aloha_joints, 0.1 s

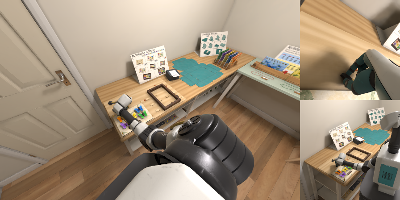R joints 25 3 61 -20 -56 40, 575 -313 24, 0 0 -100, 83 -56 0, 0, tips 15 35 124, 16 58 125, 7 44 68, -9 40 60, -21 40 54. Torso joints 439. Base. Head -46 49. Camera 47 -60 739, 46 -47 -75, -72 -70 0
[0.441, 0.053, 1.068, -0.354, -0.978, 0.704, 0.00, 0.015, 0.035, 0.124, 0.016, 0.058, 0.125, 0.007, 0.044, 0.068, -0.009, 0.040, 0.060, -0.021, 0.040, 0.054, 0.439, 0.000, 0.000, 0.000, -0.800, 0.849]

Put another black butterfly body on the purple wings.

[0.442, 0.054, 1.070, -0.353, -0.983, 0.701, 0.00, 0.015, 0.044, 0.122, 0.017, 0.049, 0.123, 0.007, 0.044, 0.066, -0.009, 0.041, 0.058, -0.021, 0.041, 0.053, 0.439, 0.000, 0.000, 0.000, -0.799, 0.849]
